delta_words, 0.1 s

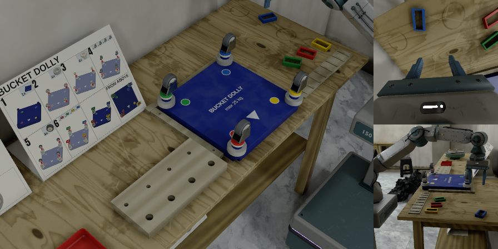R 285 1053 1655, 0 100 0, 52 0 -86, 61. Base. Camera 1200, 1 72 69, 100 -1 0

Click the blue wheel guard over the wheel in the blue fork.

R right 26 down 24 away 44 cw 4 B500500500
